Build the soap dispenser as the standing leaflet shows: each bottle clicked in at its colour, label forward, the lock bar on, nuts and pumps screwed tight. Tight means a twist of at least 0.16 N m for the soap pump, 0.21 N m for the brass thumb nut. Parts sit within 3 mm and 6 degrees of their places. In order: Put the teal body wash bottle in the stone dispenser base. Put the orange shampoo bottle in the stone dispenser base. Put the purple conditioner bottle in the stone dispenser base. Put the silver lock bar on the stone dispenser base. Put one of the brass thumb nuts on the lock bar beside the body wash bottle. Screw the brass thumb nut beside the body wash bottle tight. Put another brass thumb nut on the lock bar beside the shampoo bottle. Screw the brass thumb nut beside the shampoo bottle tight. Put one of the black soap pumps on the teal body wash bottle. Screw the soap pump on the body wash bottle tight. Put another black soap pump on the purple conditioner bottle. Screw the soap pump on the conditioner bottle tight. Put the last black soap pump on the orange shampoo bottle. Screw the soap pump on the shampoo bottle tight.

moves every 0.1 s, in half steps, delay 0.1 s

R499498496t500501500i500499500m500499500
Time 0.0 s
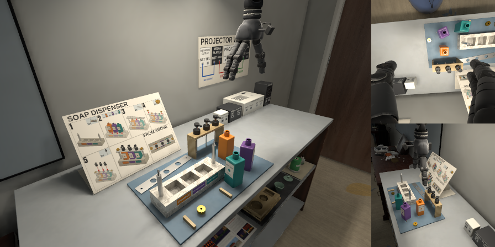C524 R562530440500600500416500446152t500408677i515590678m485590678e674430444

Rt500509500i500491500m500491500
R496498495t500512500i500488500m500488500
R496498493t500511499i500489499m500489499
R496498495t500508499i500490499m500490499
Rt500507500i500489500m500489500
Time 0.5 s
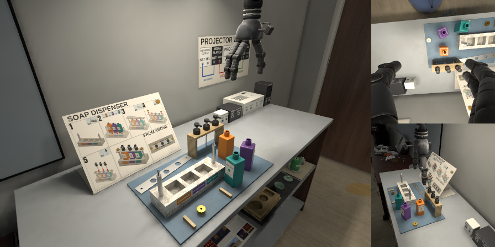C524 R562530439500600500416500446136t500420677i515578678m485578678e673430444

Rt500506500i500488500m500488500
Rt500506500i500488500m500488500
Rt500507500i500488500m500488500
Rt500508500i500488500m500488500
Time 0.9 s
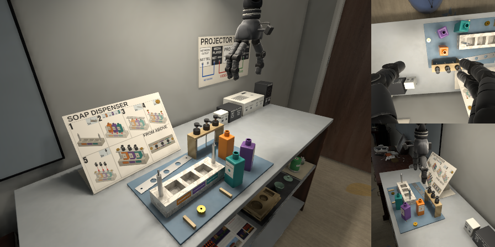C524 R562530439500600500416500446114t500428677i515565678m485565678e673430444

R499496492t500508500i500488500m500488500
Rt500509500i500488500m500488500
Rt500509500i500488500m500488500
Rt500510500i500488500m500488500
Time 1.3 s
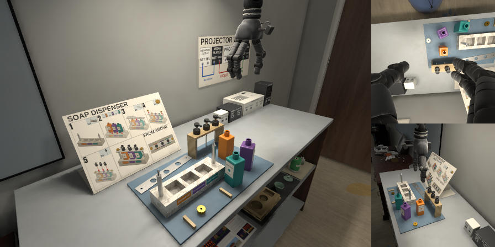C524 R562530439500600500416500446090t500437677i515550678m485550678e673430444

Rt500510500i500488500m500488500
Rt500510500i500488500m500488500
Rt500512500i500488500m500488500
Rt500512500i500488500m500488500
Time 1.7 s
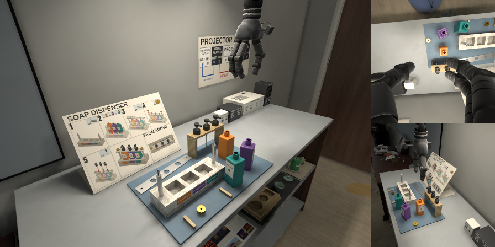C524 R562530439500600500416500446064t500450677i515536678m485536678e673430444

Rt500512500i500495500m500495500 B500501500
Rt500512500i500496500m500496500 B500509500
Rt500512500i500498500m500498500 B500522500
Rt500503499i500496499m500496499 B500535500
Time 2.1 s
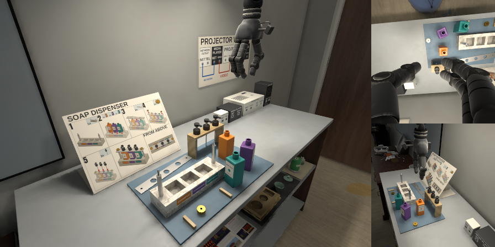C524 R561530438500600500416500446040t500464677i515527678m485527678e672430443

Rt500510497i500490498m500490498 B500546500
Rt500503499i500498499m500498499 B500554501
Rt500511498i500495499m500495499 B500559501
Rt500500501i500505501m500505501 B500559500
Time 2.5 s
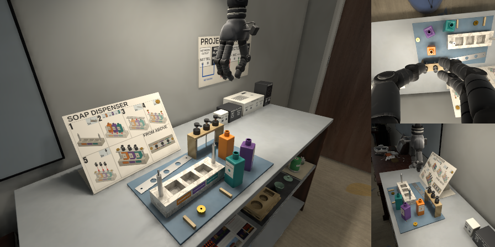C524 R543530427501600500416500446023t500474675i515520677m485520677e655430432

B500555500
Rt500496502 B500548501
Rt500498501 B500537501
B500524500
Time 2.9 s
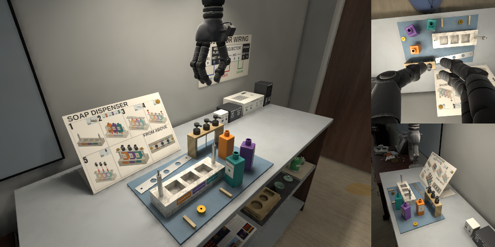C524 R523530415501600500416501446027t500475676i515524678m485524678e636430420

hold
hold
hold
hold
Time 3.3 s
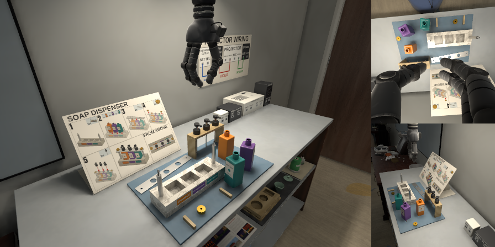C524 R519530412501600500416501446028t500474676i515524678m485524678e631430417

hold
hold
hold
hold
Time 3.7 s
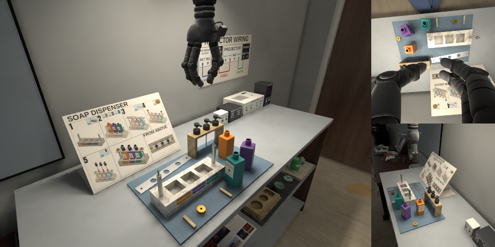C524 R518530412500600500416500446028t500474676i515524678m485524678e630430417

R510514491
R518532484
R529552478
R537566471500498500500
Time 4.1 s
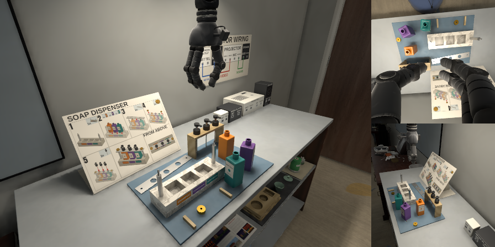C524 R521533410500600500416500446028t500474676i515524678m485524678e632431420

R547584464e517534547
R553594462e515538548
R556598459500498500500e511544549
R555596462e507546548
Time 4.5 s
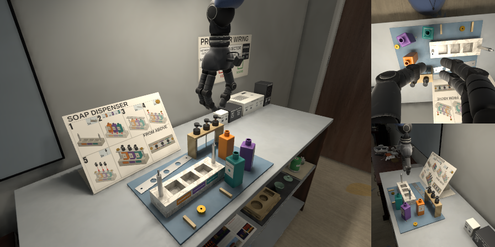C524 R531552404500600501416501445028t500474676i515524678m485524678e635438429

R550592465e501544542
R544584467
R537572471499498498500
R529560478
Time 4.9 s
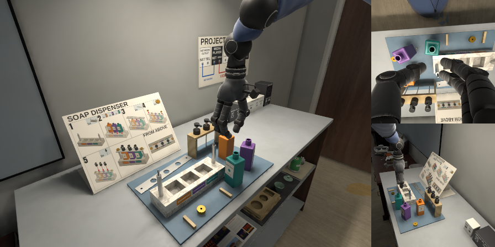C524 R542572396500600501417501445028t500474676i515524678m485524678e636447438

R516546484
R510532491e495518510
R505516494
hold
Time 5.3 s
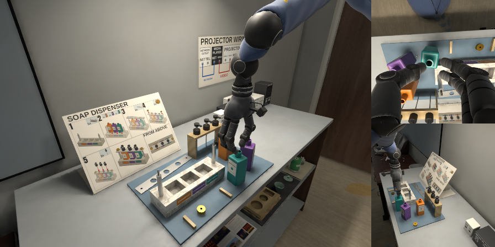C524 R546583393501600500417501444028t500474676i515524678m485524678e634453441

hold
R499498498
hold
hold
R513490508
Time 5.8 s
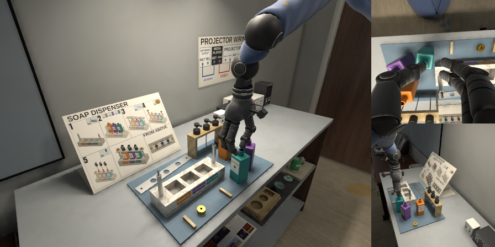C524 R547584393501600500417501444028t500474676i515524678m485524678e634453441

R529484520
R529494520
R521508514
R508510506
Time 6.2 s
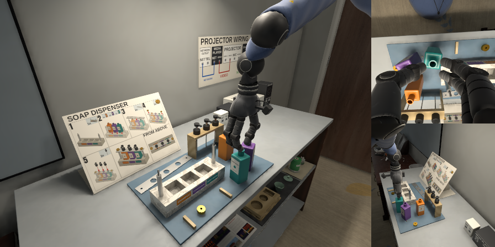C524 R552583397501600500417501444028t500474676i515524678m485524678e640453444

hold
hold
hold
R501506497501500502500
